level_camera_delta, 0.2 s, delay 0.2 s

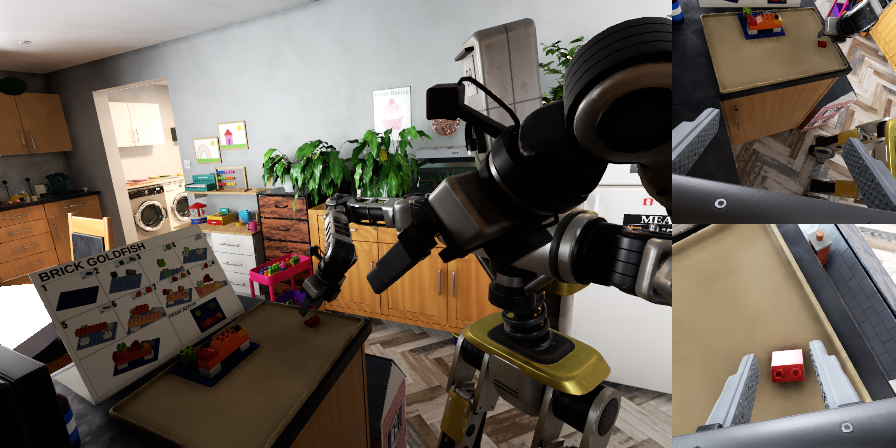R -99 448 871, -43 83 36, 65 1 76, 46. L 81 131 338, -40 68 62, 83 -3 56, 110. Base. Camera 1413, -2 25 97, 100 7 0

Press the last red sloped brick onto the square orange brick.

R499500501502512503500 L500500500 B500500500
